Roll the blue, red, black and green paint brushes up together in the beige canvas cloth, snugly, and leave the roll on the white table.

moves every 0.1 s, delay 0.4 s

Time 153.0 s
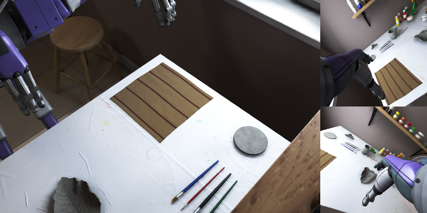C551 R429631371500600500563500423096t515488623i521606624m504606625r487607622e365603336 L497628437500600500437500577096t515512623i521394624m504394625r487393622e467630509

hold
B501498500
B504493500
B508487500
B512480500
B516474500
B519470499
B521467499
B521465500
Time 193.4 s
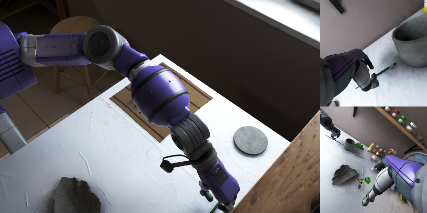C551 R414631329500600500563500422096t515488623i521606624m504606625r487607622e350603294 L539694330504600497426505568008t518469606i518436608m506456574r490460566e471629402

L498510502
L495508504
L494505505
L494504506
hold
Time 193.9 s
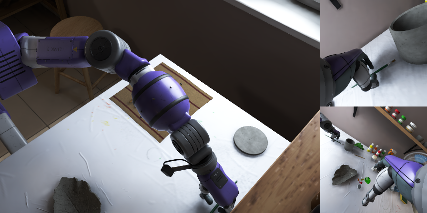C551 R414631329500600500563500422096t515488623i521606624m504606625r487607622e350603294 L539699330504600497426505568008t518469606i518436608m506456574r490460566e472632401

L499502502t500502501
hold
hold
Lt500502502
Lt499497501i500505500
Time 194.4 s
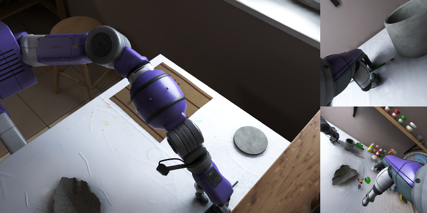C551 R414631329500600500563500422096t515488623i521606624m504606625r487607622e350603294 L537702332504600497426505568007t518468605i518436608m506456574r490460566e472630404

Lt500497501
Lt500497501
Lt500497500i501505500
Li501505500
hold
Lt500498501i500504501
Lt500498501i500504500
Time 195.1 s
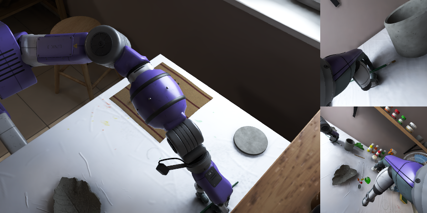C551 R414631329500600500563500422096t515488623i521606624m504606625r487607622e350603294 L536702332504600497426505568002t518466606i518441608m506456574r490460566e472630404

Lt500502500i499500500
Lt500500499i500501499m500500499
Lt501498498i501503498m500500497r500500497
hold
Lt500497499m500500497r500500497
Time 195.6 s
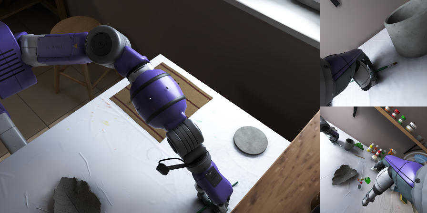C551 R414631329500600500563500422096t515488623i521606624m504606625r487607622e350603294 L536702332504600497426505568000t517463606i519446608m506456574r490460566e472630404

Li500503499m500500497r500500497
Lm500500497r500500497
Lm500500497
Lm500500497r500499497
L500499500
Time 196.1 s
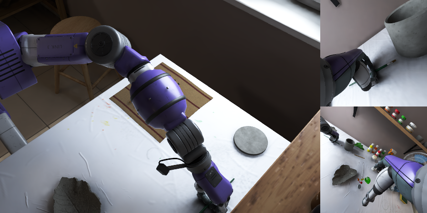C551 R414631329500600500563500422096t515488623i521606624m504606625r487607622e350603294 L537702332504600497426505568000t518463605i519447607m506456571r490460563e472630404

L500495500m500500497
L500492501t500497499i501504498m500499498r500499499
L499489502
L497485506
L495479513
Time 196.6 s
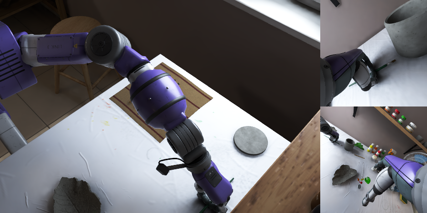C551 R414631329500600500563500422096t515488623i521606624m504606625r487607622e350603294 L536702332504600497426505568000t518463605i519447608m506456567r490459559e472630404

L491477524
L486480536
L483488544
L481495548
L480499549
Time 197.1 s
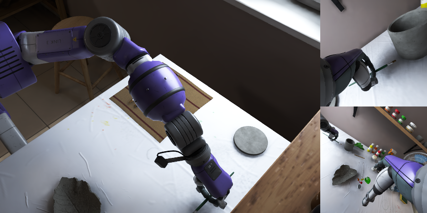C551 R414631329500600500563500422096t515488623i521606624m504606625r487607622e350603294 L535695335504600497426505568000t518463606i519447608m506455565r490458558e471626409

L480501551e486517560
L481501547
L483501541e486550550
L486502533e488579537
L485502534e484598524
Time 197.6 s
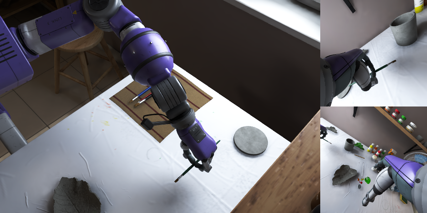C551 R414631329500600500563500422096t515488623i521606624m504606625r487607622e350603294 L527689357505600497426506567000t518463606i519447608m506455565r490458558e467622436

L483501541
L482502550
L481501553
L480501554
L481501551
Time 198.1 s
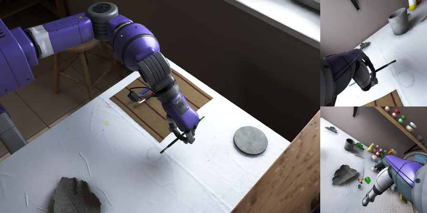C551 R414631329500600500563500422096t515488623i521606624m504606625r487607622e350604294 L518689377505600496427506568000t518463606i519447608m506455565r490458558e460656459

L482503548e471519513
L485505541e474512513
L487507534
L489509529
L491510524
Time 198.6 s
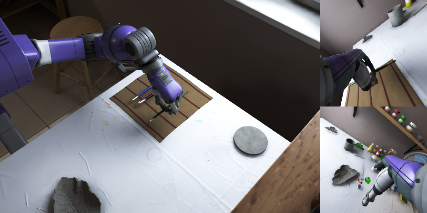C551 R414631329500600500563500422096t515488623i521606624m504606625r487607622e350604294 L508689403505600496426506567000t518463606i519447608m506455565r490458558e443683465

L492510520
L495507514
hold
L500501502
hold
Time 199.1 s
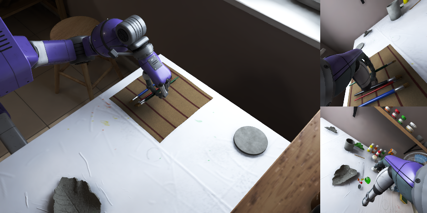C551 R414631329500600500563500422096t515488623i521606624m504606625r487607622e350603294 L501693420505600497426506568000t518463606i519447608m506455565r490458558e431690469

hold
L500505500
L500510500
L500512500
L500509500
L500506500
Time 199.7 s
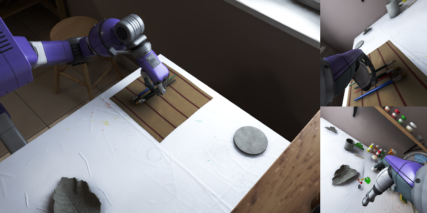C551 R414631329500600500563500422096t515488623i521606624m504606625r487607622e350603294 L500695424504600497426505568000t518463606i519447608m506455565r490458558e428691469

hold
hold
hold
hold
Lt500498500i500503499
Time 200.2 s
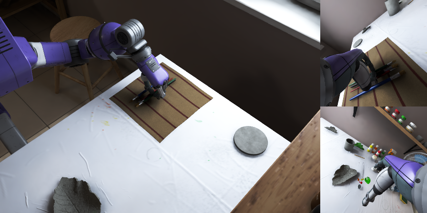C551 R414631329500600500563500422096t515488623i521606624m504606625r487607622e350603294 L500699424504600497426505568000t518463606i519447608m506455565r490458558e426693469

Lt500499500i500501500
Lt500501500i500499500
Lt500502500
Lt500503500i500498500
Lt500504501i500497500
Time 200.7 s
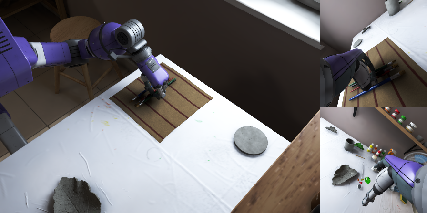C551 R414631329500600500563500422096t515488623i521606624m504606625r487607622e350603294 L500699424504600497426505568000t518463605i519447608m506455565r490458558e426693469

Lt500507502i499493500m500500502r500500501
Lt500508502i499493499m500501505r500501504
Lt500507502i499494500m500501507r500501506
Lt500505501m500501506r500501506
Lt501503501m500500505r500501504
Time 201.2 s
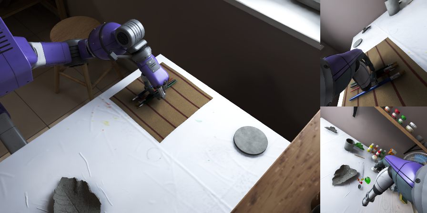C551 R414631329500600500563500422096t515488623i521606624m504606625r487607622e350603294 L500699424504600497426505568000t517465605i519445608m506455565r490458558e426693469

Lr500500503
L500500500
L500494500t500500501r500500501
L499488501t500498500
L496485506500501501500t500496500
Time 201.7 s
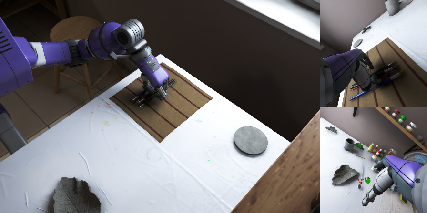C551 R414631329500600500563500422096t515488623i521606624m504606625r487607622e350603294 L500699424504600497426505568011t517473606i518437608m506457572r490460564e426693469

L492484512501502501500t500495499
L489484518502503502500
L486485522502504502500
L488488519502503502500
L491491515502502502500e497492508
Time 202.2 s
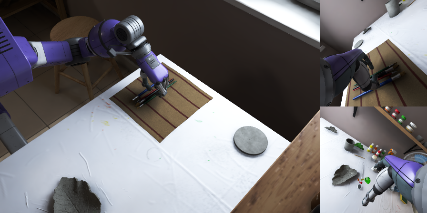C551 R414631329500600500563500422096t515488623i521606624m504606625r487607622e350603294 L499695425504600497427505568011t518472607i518437608m506456574r490460566e428691470

L495494508e498492507
L498498503
hold
hold
Lt500501501i499499502m500500501
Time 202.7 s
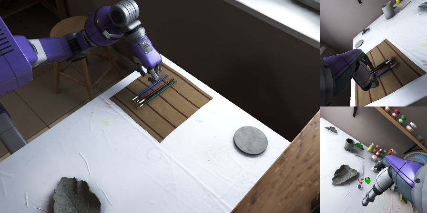C551 R414631329500600500563500422096t515488623i521606624m504606625r487607622e350604294 L493688434501600500430500572007t518469606i518437608m506456574r490460566e426688473

Lt500507509i499491511m499499511
Lt501523517i499476517m498487534
Lt500533517i502465514m498458548
Lt498533508i505469505m500446539
Lt497522500i506484500m501452518
Lt497512497i505493498m502472502
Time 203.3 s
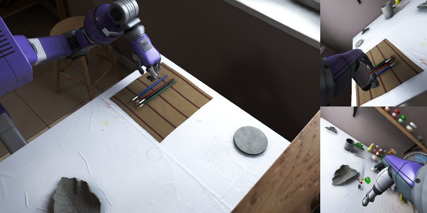C551 R414631329500600500563500422096t515488623i521606624m504606625r487607622e350603294 L492688435500600501430500572009t518470609i517435612m506457576r490460566e426687474

Lt498506499m501487499
hold
Lt500499501i501499500m500501500
Lt500487502i500503500m500508500
L499501501t500484501i500509499m500513500
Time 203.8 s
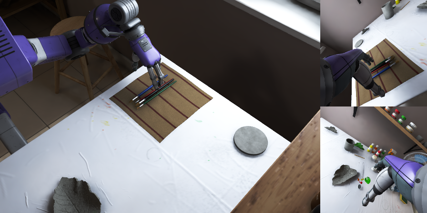C551 R414631329500600500563500422096t515488623i521606624m504606625r487607622e350603294 L492688435500600501430500572094t516508624i522397625m505402626r490460566e426687474

L498501502t500488501i500510500m500512500
L498502502t500493500i500510499m500512500
L498502502i500511500m500512500
L498503503t500499498i500512500m500512500
L498503503t500493499i500512500m500512500
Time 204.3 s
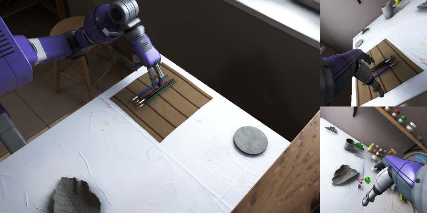C551 R414631329500600500563500422096t515488623i521606624m504606625r487607622e350603294 L492688435500600501430500572087t515504624i523403626m506401625r490460566e426687474

L497503502t500490500i500512500m500512500
L497503502t500489500i500505500m500505500
L498503502t500489500i500505500m500505500
L498504502t500498500i500501500m501500500
L498504502t500498500i500504500m500504500r500500499
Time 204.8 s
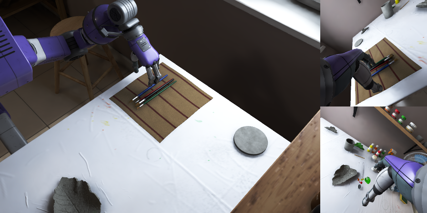C551 R414631329500600500563500422096t515488623i521606624m504606625r487607622e350603294 L491689436500600501430500572059t515495625i523420625m506420625r490460566e424688474

L498504502t500499500i500501500m500501500r499500500
L498503502t500495500r500500501
L498503502t500498500i500501500m500501500r500500501
L498503502t501493499i500503499m500503499r500500499
L499503502t500497500i501500500m501500500r500500499
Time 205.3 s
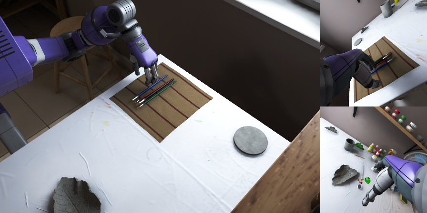C551 R414631329500600500563500422096t515488623i521606624m504606625r487607622e350604294 L490691438500600501430500572041t515484625i523428625m506427625r490460566e422690474

L499503502t500498500i500499500m500499500
L499502501r500500501
L499501501
hold
hold
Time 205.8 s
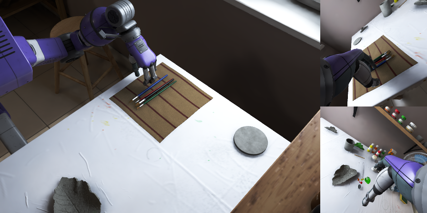C551 R414631329500600500563500422096t515488623i521606624m504606625r487607622e350603294 L489692439500600501430500572031t515477624i524431625m506430625r490460566e420691474

L500501500
L499506500
L498511500499501500500
L499512500
L500509500
L500505500
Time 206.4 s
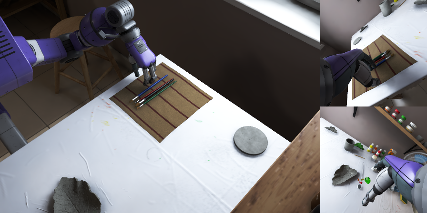C551 R414631329500600500563500422096t515488623i521606624m504606625r487607622e350603294 L489693439500600501430500572033t515477624i523429625m506429625r490460566e420691474

hold
hold
hold
L501505500t500496500i500502500m500503500
L501505499t500495500i500504500m500504500
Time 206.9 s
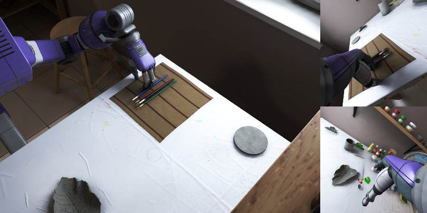C551 R414631329500600500563500422096t515488623i521606624m504606625r487607622e350603294 L488697439501600500431500573034t515478624i523429625m506429625r490460566e417693473

L501505499m500504500
L502505499t500495500i500504500m500505500
Lt501495500i500504500m500505500
L502505499t501495500i500504500
Lt501494500i500505500m500505500
L501505499t500494500i500505500m500505500
L501505499t500494500i500505500
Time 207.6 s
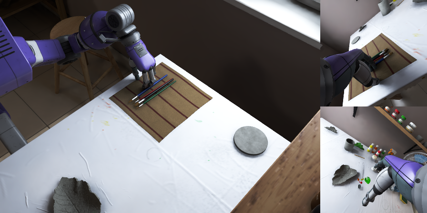C551 R414631329500600500563500422096t515488623i521606624m504606625r487607622e350604294 L488697438500600500431500572028t514476624i523433625m506433625r490460566e418693473

L502505498t500494500i500505500m500505500
Lt501493500i500505500m500505500
L502505499t501493499i500506500m500505500
Lt501492499i500506500m500505500
L501505499t501493500i500506500m500505500
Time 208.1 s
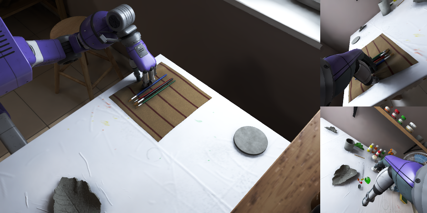C551 R414631329500600500563500422096t515488623i521606624m504606625r487607622e350604294 L489697438500600500431500572017t514472625i524439626m506441625r490460566e418693473

Li500506499m500505500
L500505500t500495500i500506499m500505500
Lt501497499i500503499m500501499
L500505500500500500500t501489496i498506498m500505497r500500498
Lt502481494i497509497m499508496r500500497
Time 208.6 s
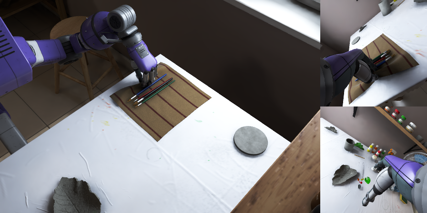C551 R414631329500600500563500422096t515488623i521606624m504606625r487607622e350604294 L490697437501600500431500572001t515463624i524447626m506448625r490460566e419693473

Lt503477492i497510496m499510495
Lr500500497
Lr500500497
L502500499501500501500m499510495
L502494498502500503500r500500497
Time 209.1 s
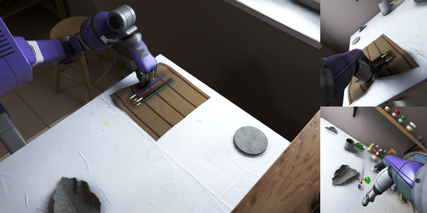C551 R414631329500600500563500422096t515488623i521606624m504606625r487607622e350604294 L490696437501600500431501572000t514463625i524451625m506450625r490460565e419693473

L502490498503500503500
L502488498503500502500t503477492m498511495r500499497
L501493499r500499497
Lt503477491
Lm500511494r500499498
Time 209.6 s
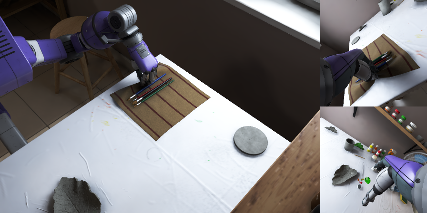C551 R414631329500600500563500422096t515488623i521606624m504606625r487607622e350604294 L490696437499600502431498572000t514462625i525451625m507450626r490460561e421691473

hold
Lr500498499
Lt502477491i496511495
hold
L501500500501500501500
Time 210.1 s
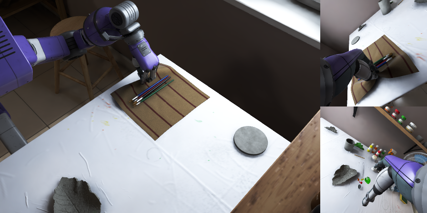C551 R414631329500600500563500422096t515488623i521606624m504606625r487607622e350603294 L490693436497600504431495572000t514461625i525451625m505450626r490459557e424688474

L503497498503500503500i494510496
L505494495505500505500i494509496e513481506
L508492491508500508500e521469508
L511491488511500510500e529463504
L514494485513500512500i496510496m497511494
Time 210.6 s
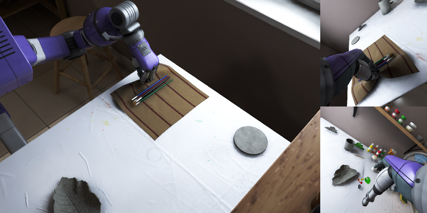C551 R414631329500600500563500422096t515488623i521606624m504606625r487607622e350603294 L490693437497600505431494572000t516461625i527452625m509450626r490457556e424688474

L515498484513500512500
L515502484512500511500
L514505485511500510500
L513509486509500509500
L512512487507500507500
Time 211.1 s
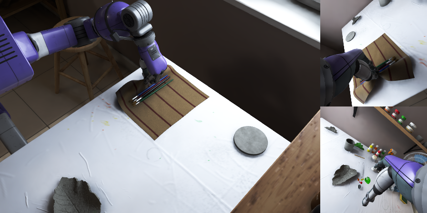C551 R414631329500600500563500422096t515488623i521606624m504606625r487607622e350603294 L495689432481596520434472570000t515462625i525452625m508450626r490457556e437673475

L511512489505500505500
L509511491504500504500
hold
L501502499
hold
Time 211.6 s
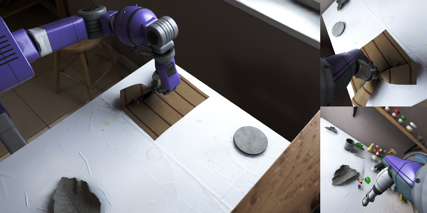C551 R414631329500600500563500422096t515488623i521606624m504606625r487607622e350603294 L501692425465586538441448562000t515462625i526452625m508450626r490457556e451658468

hold
hold
L502499498i495509496
L503498496t501486494i497502498m498504496r500501502
L504497495500500499500t500502498i500490501m499491498r500503506
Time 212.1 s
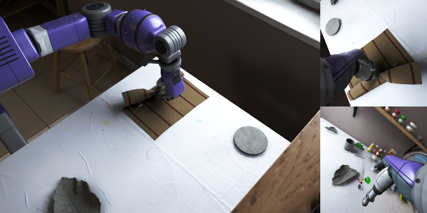C551 R414631329500600500563500422096t515488623i521606624m504606625r487607622e350603294 L503695423461583541443444560000t515462625i526452625m508450626r490457556e454654465

L504497496t500514499i499479501m499481500r500502506
L504497496499500499500t501517500i500479501m499479500r500501505
L504496496498500499500i499483499m499486500r500501506
L505493495496500496500t500506500i499494499m499495500
L505489495493500493500t500501500
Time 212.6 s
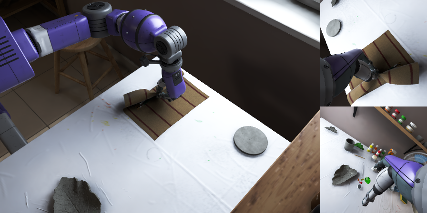C551 R414631329500600500563500422096t515488623i521606624m504606625r487607622e350603294 L504694422462583541443444560000t514462625i524452625m508450626r490457557e455653465

L504487495490500490500i500501500
L504487497488500489500
L502488498487500488500
L501490499488500488500
L500493500490500491500
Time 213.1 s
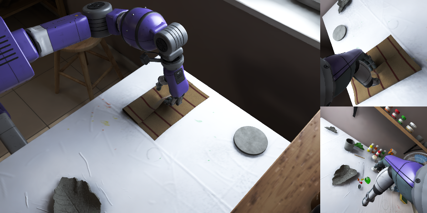C551 R414631329500600500563500422096t515488623i521606624m504606625r487607622e350603294 L507691419467587536440452563033t515477624i523429625m506429625r490460566e455653465

L500496500494500494500
L500498500497500497500
L500499500
hold
hold
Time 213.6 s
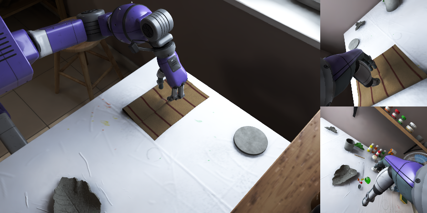C551 R414631329500600500563500422096t515488623i521606624m504606625r487607622e350603294 L509686417486598516433479571032t515477624i524430625m506429626r490460566e448663470

L498504501498500498500
L497507503495500496500e487513507
L495511506491500492500e478522510
L494512507490501490500
L494512506490501491500
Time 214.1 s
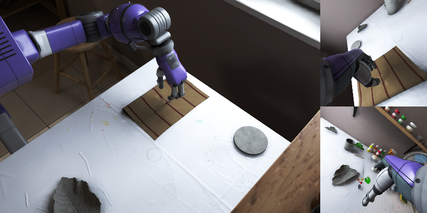C551 R414631329500600500563500422096t515488623i521606624m504606625r487607622e350603294 L509685417489599513432483571032t515477624i524430625m506429626r490460566e447665470

L495510505492500493500
L495510505
L494510506499500499500
L493507507
L492503509
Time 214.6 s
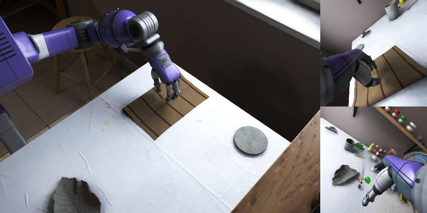C551 R414631329500600500563500422096t515488623i521606624m504606625r487607622e350604294 L507691419503600497432504573032t515477624i524430625m506429626r490460566e436676474

L492501509
L492501509
L491501509
L492501509
L492501509
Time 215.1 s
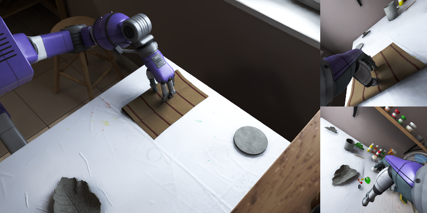C551 R414631329500600500563500422096t515488623i521606624m504606625r487607622e350604294 L503694423505600495432507573032t515477624i524430625m506429626r490460566e430682475

L492500508
L495494505501500501500
L499487501502500502500
L507484492503500503500
L515486484504500504500
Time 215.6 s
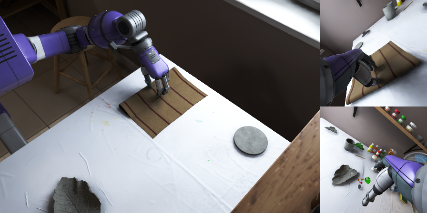C551 R414631329500600500563500422096t515488623i521606624m504606625r487607622e350604294 L499694428505600496432507573032t515476624i524430625m506429626r490460566e425684477

L523489476505500505500
L526491473506500505500
L522492476505500504500
L515495484503500502500
L508497492501500501500
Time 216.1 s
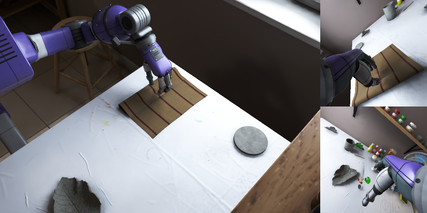C551 R414631329500600500563500422096t515488623i521606624m504606625r487607622e350604294 L502688424500600501432500573032t515477624i524430625m506429626r490460566e431678476

hold
hold
hold
L504505495499500498500t500501500i500499500m500499500
L508510491497500497500
